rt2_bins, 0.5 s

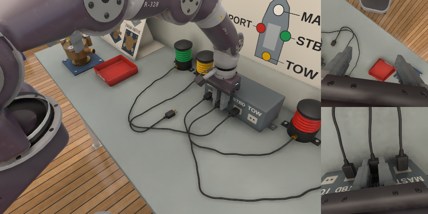R 545 -351 926, -2 1 -100, 42 91 0, 21. L 347 39 1188, 0 0 -100, 0 100 0, 94. Base. Camera -12 -471 1459, 61 39 -69, 46 -88 -10

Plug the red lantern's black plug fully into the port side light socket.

0 129 128 128 128 127 130 254 127 128 128 128 128 128 0 128 128 128
